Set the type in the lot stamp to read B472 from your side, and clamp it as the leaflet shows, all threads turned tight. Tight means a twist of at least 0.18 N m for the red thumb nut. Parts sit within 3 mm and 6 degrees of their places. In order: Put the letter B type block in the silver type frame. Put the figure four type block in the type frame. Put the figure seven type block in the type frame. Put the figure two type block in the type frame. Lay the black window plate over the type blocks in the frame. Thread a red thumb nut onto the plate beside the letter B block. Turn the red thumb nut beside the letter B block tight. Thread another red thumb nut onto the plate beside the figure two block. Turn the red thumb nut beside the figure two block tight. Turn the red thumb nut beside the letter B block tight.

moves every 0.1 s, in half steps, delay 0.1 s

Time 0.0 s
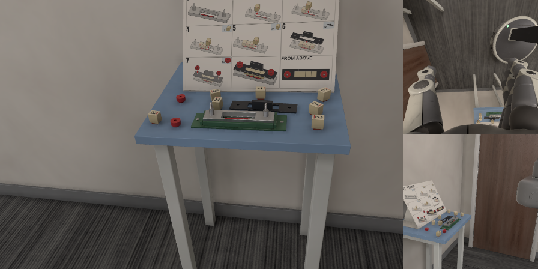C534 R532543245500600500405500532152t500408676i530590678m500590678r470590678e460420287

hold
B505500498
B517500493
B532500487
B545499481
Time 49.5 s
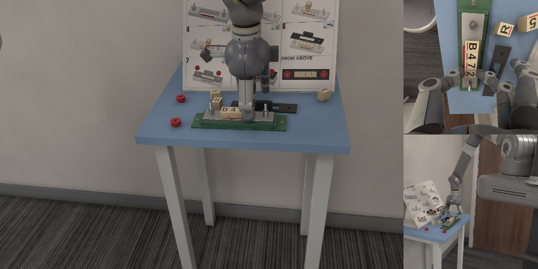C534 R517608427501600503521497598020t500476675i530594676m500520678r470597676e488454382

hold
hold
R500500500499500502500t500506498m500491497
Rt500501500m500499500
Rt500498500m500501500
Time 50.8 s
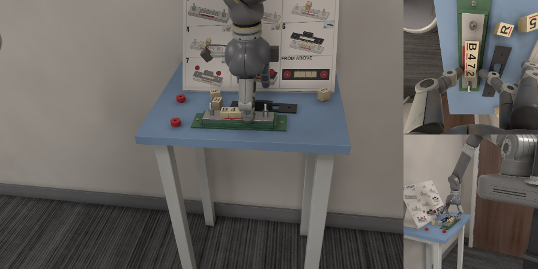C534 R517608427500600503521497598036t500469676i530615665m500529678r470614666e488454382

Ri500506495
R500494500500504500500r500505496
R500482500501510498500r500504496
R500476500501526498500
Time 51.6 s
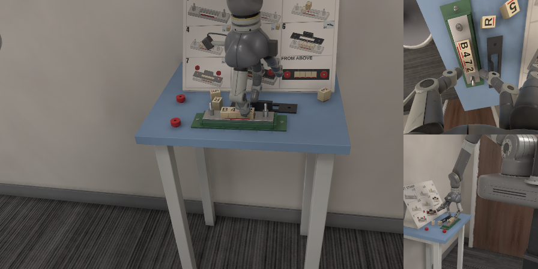C534 R517602427502600504553495585036t500469676i530624657m500529678r470625657e484448384

R504488506502586496500
R506490510502586496500
R507494513502586496500
R507496513500588496500
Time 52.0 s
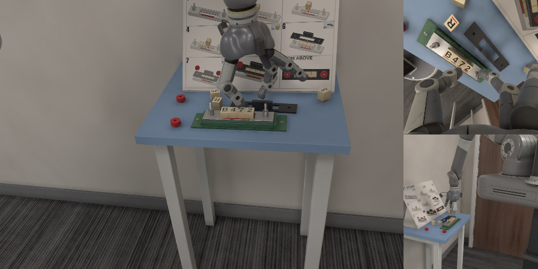C534 R518600428507600503594493534036t500469676i530624657m500529678r470625657e476445393

R505498512500588496500
R507498513500586496500e461514547
R509498513497586496500e461520546
R507500513497586496500
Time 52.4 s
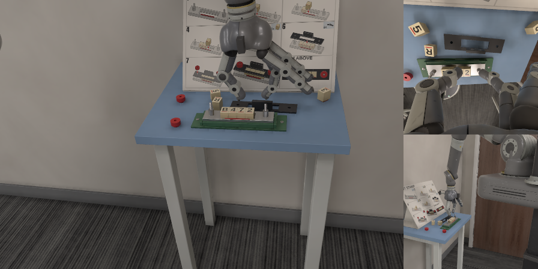C534 R519599431509600498596490475036t500469676i530624657m500529678r470625657e468447404

R507500513496586496500
R509500513496586496500
R511500514496586498500
R511502514496584498500
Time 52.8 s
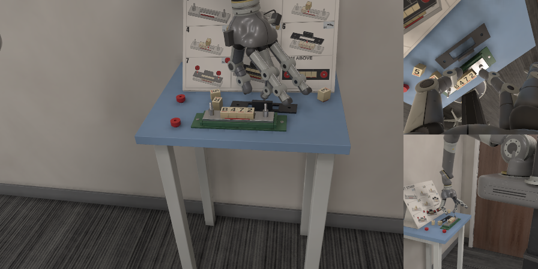C534 R522599434507599489553487416036t500469676i530624657m500529678r470625657e460454414

R511502514496584498500
R510502516496576500500
R512502515496562500500
R512510513497542501500
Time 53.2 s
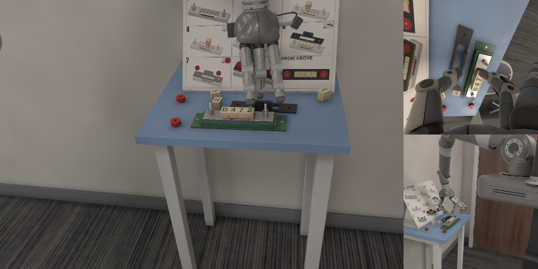C534 R524599437499599484492484402036t500469676i530624657m500529678r470625657e457465420

R508518511500522500500
R505518507500510500500
hold
R501502498
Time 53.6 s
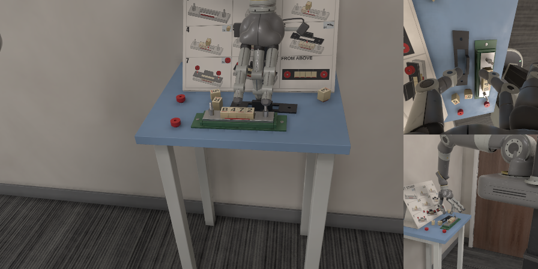C534 R525602439495598483472482406036t500469676i530624657m500529678r470625657e458472420

hold
hold
R500506500504500497500t500508501m500494500
R502514501508498497500t500510501
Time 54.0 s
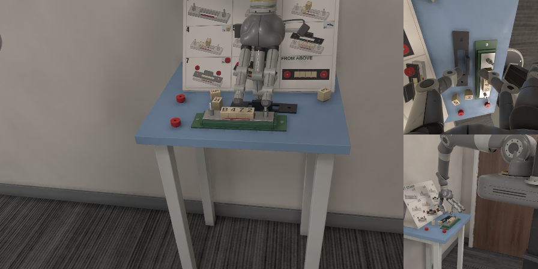C534 R526602439495598483471482406036t500469676i530624657m500529678r470625657e459472420

R502518501510498498500t500505500
R503518499511500496500t500505500m500494500
R501520498508500497500t500503499m500496499r500499501
R498522499505498498500t500507498i500497502m500492497r500496504
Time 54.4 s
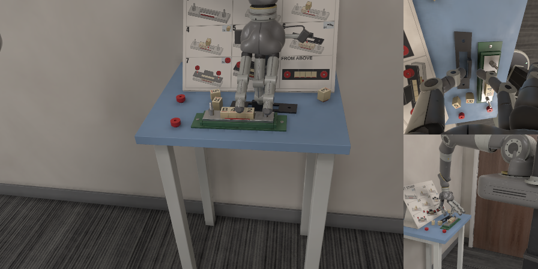C534 R526606439497599490471489405023t500477676i530624657m500523678r470625657e460471419

R500522500t500502499i500500499m500497499r500500501e510506494
R500518500t500505499i500497502m500492498r500497503
Rt500500501i500502498m500501501r500501499
Rt500504499i500499502m500495499r500499501
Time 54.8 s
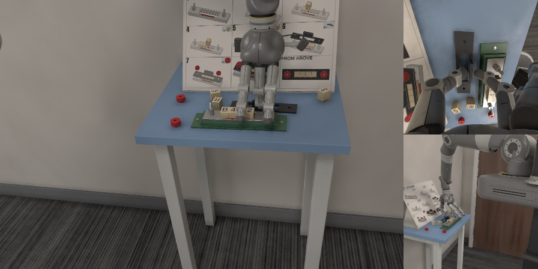C534 R526610440498600492472491404012t500481675i530623658m500516677r470623658e462473418

Rt500497501i500502498m500504502r500502498
R500500500r500503497
Rt500502501m500499502
Rm500496500
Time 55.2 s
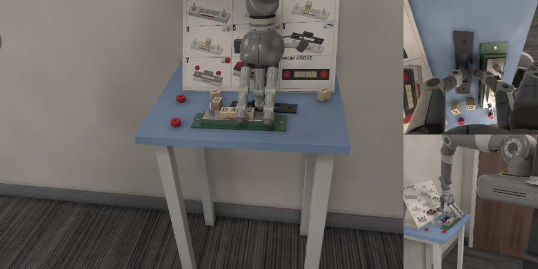C534 R526611439498600492472492404012t500481675i530622660m500517678r470622659e462473418

Rt500505500m500495500
Rt500505500m500494500
Rt500501500m500499500
Rt500507497i500504497m500489495r500501499
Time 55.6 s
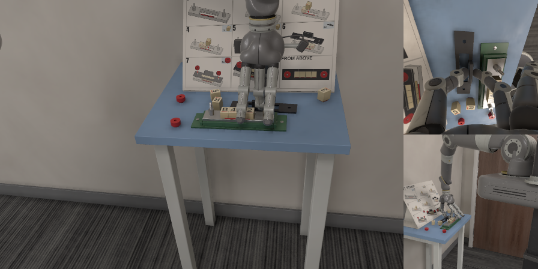C534 R526611440498600492472492404006t500484676i530619662m500514679r470622659e462473418

Rt500513494i500500499m500479489r500497502
Rt500518491i500496503m500472485r500493505
R500496500i500492506r500492506
R500480500500498500500t500518492i500492506m500473486r500495504
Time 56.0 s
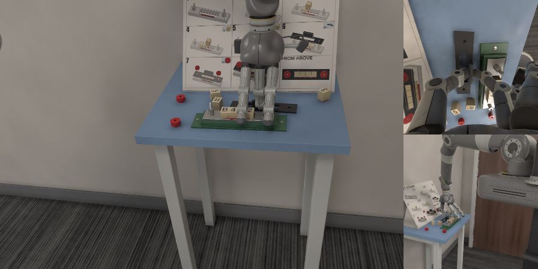C534 R526611439498600492472492404003t500486675i530618663m500512677r470613666e462473418

R500462500500490500500i500492505r500498501
R500454500500472500500i500492505
R500454500500456500500i500492505m500472486r500499500
R500460500500444500500i500492505r500495503
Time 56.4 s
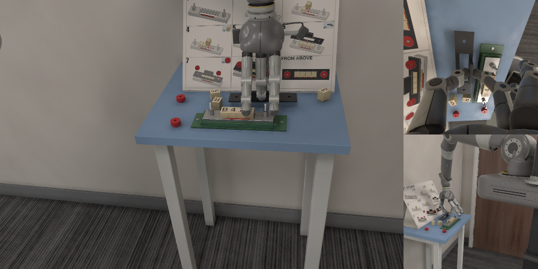C534 R526603439499600492487492401002t500486675i530608669m500512677r470609669e461467418

R497466501500436500500i500492505r500493504
R498470499500434500500i500493504r500493504
R498472499499434502500
R501474498501434503500r500496502
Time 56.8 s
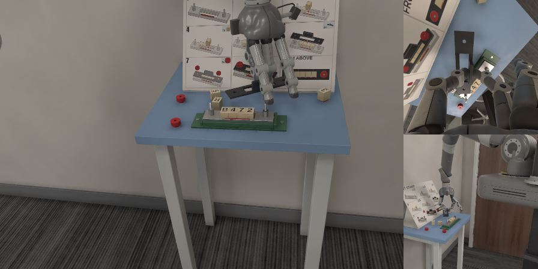C534 R526596439503600493535492407002t500486675i530599675m500512677r470602673e461457414

R500474500501434503500
R501474498499434502500
R500476500502434501500i500499500r500497501
R498478499502434501500
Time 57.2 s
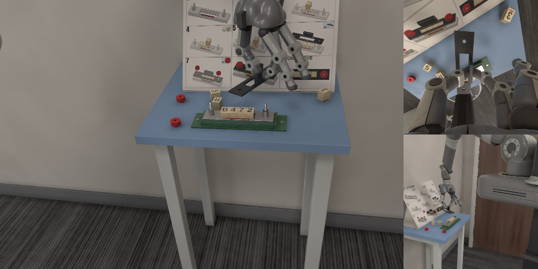C534 R526591439505600495572493431002t500486675i530598675m500512677r470599675e464450409

R500478500502434501500
R498478499499434502500i500498501r500497501
R497478501499432502500
R493480501499432502500
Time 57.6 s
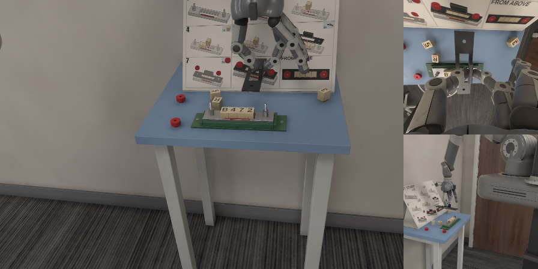C534 R526585440506600499598494483002t500486675i530596676m500512677r470595676e467443402

R490480502501434503500
R484484505501434503500
R481488506499434502500e517488471
R479494507499434502500
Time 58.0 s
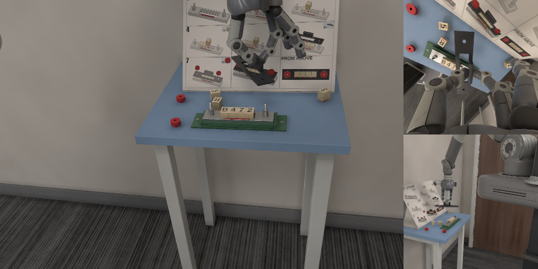C534 R523581440505600502594495534002t500486675i530595677m500512677r470594676e470439396

R478496509500434500500
R475500510500434500500
R475504510499434502500
R476514508499434502500
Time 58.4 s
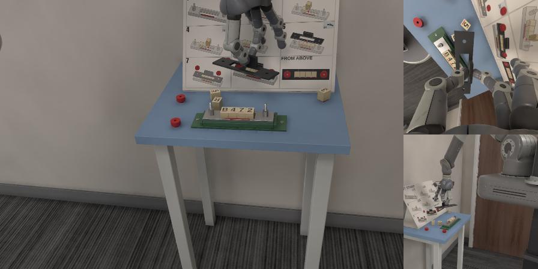C534 R518581443503600504565495576002t500486675i530595677m500512677r470594676e473437391

R479524507499438502500
R486532506499450502500
R492540503500464500500
R497542501500480500500
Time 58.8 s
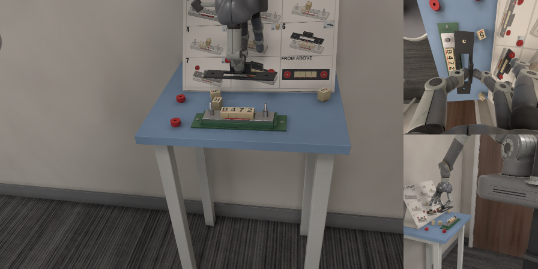C534 R514586444501600504530496595002t500486675i530595677m500512677r470594676e477441389

R500540500
R500524500
hold
hold
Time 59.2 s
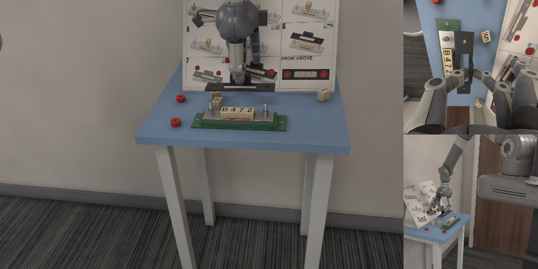C534 R513594444500600504521496598002t500486675i530595677m500512677r470594676e479447391

hold
hold
R496500482503500499500
R492502462505500498500
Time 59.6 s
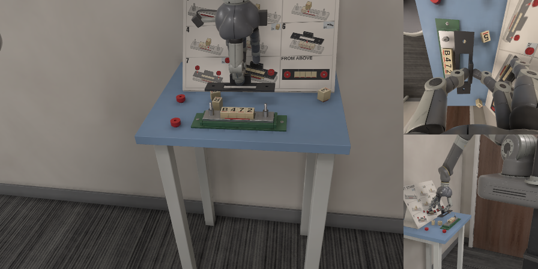C534 R513594444500600504522496598002t500486675i530595677m500512677r470594676e479447391

R489502450505500498500
R489504450
R492508462503500499500
R495512479
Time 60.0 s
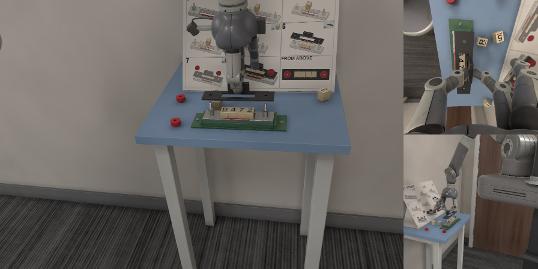C534 R511594435502600507522493597002t500486675i530595677m500512677r470594676e480442385

R498512490
R499510497
R500506500
R500506500
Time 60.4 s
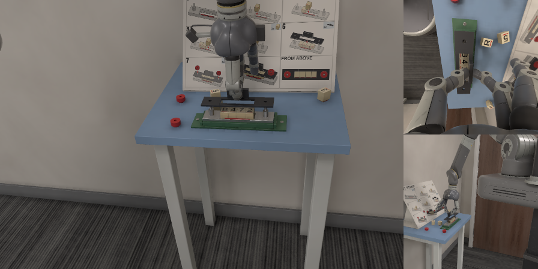C534 R511597432502600508521492597002t500486675i530595677m500512677r470594676e481443384

R500508500
R500512500
R500514500
R500516500
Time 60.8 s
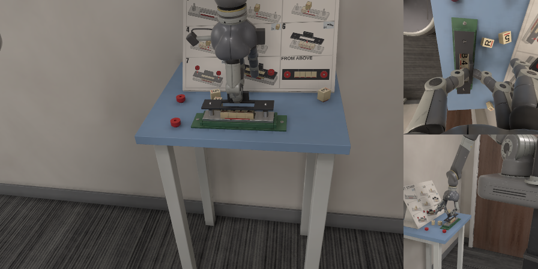C534 R511599432502600508521492597002t500486675i530595677m500512677r470594676e482444385

R500512500
R500508500
hold
hold
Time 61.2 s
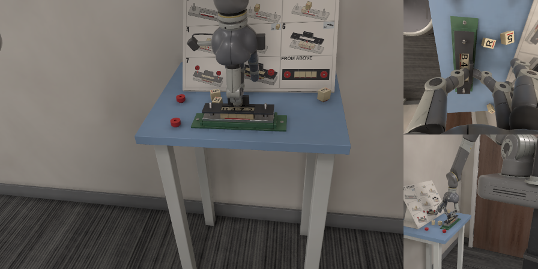C534 R511602432502600508521492597002t500486675i530595677m500512677r470594676e482447386

hold
Rt500513494m500479490
Rt500504498m500492497
Rt500499500m500501500
Rt500498500m500502500
Rt500497500m500503500
Rt500496500m500503500
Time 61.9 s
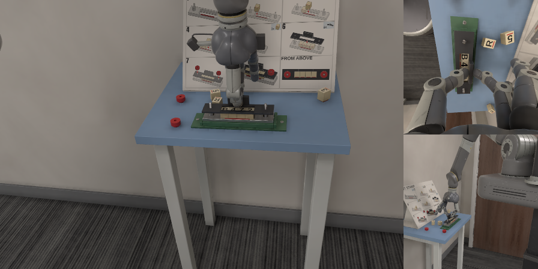C534 R511602432502600508521492597006t500484675i530595677m500514678r470594676e482447386

Rt500487500i500515492m500513500r500514493
Rt500487500i500517491m500513500r500520489
Ri500517490r500522486
Ri500514490r500516489
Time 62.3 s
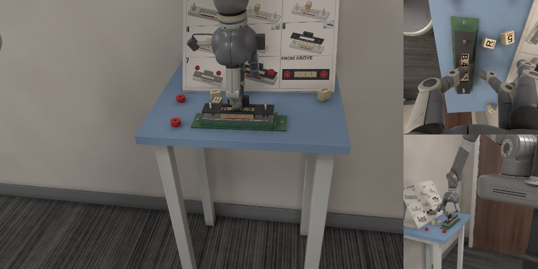C534 R511602432502600508521492597029t500473676i530608670m500525678r470609669e482447386

Ri500511492r500512491
Ri500510491
Ri500507494r500503497
Rr500501499
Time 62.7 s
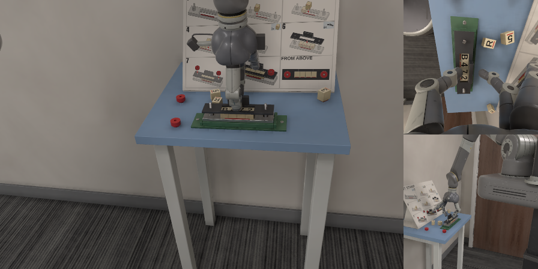C534 R511602432502600508521492597035t500470676i530621660m500528678r470624658e482447386

R498498499r500501499
R496482500r500504496
R487466500498496499500r500504497
R462474499497484501500
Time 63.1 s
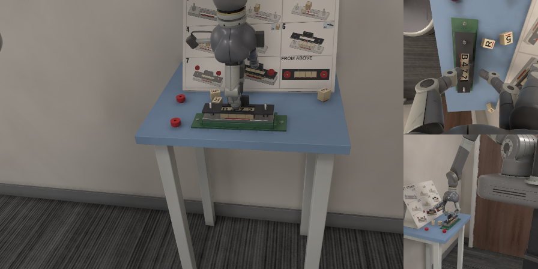C534 R510599432502600508521492597035t500470676i530625657m500528678r470622659e482445386

R436496499497470501500r500502498
R422510499496456500500
R418512499493446501500
R418512499491444500500
